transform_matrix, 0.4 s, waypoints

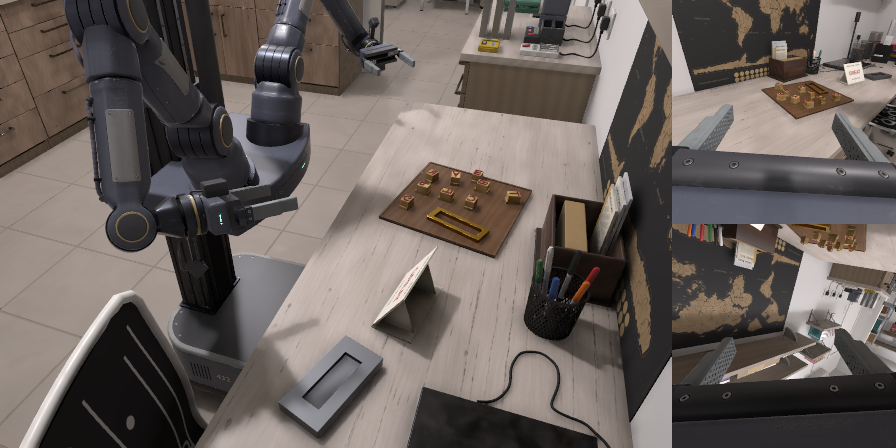R 327 -402 1000, 68 73 -7, -71 63 -33, 110. L 325 445 929, 71 -70 -7, -70 -71 -5, 110. Base. Camera 643 -1006 1450, -27 75 -60, 95 32 -1
right matrix: 0.193 -0.707 0.681 0.327 -0.275 0.627 0.729 -0.402 -0.942 -0.327 -0.073 1.000; gripper: 0.110
left matrix: 0.014 -0.704 0.710 0.325 -0.086 -0.708 -0.701 0.445 0.996 -0.051 -0.071 0.929; gripper: 0.110
base: 0.000 0.000 0.000

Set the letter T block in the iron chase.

right matrix: 0.195 -0.705 0.681 0.326 -0.273 0.628 0.728 -0.403 -0.942 -0.328 -0.070 1.000
left matrix: 0.014 -0.704 0.710 0.325 -0.087 -0.708 -0.701 0.445 0.996 -0.052 -0.071 0.898
